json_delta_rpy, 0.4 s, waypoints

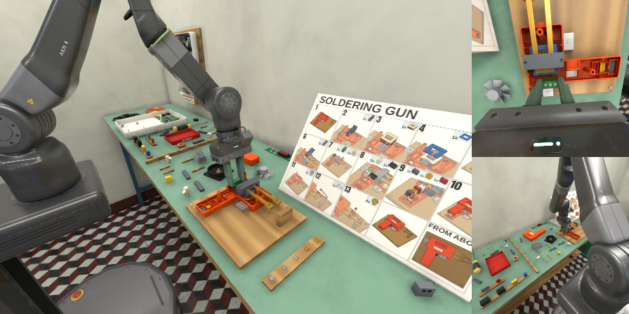R 491 -268 51, 0 -15 -99, -100 -2 0, 29. Base. Camera 191 -701 402, 51 72 -47, 80 -60 -5

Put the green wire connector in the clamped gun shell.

{"arm": {"position": {"x": -0.6, "y": 0.5, "z": -12.2}, "rotation": {"roll": 0.2, "pitch": 0.1, "yaw": 0.0}, "grip": 0.00}, "base": {"forward": 0.1, "left": 0.1, "turn_left": 0.0}}
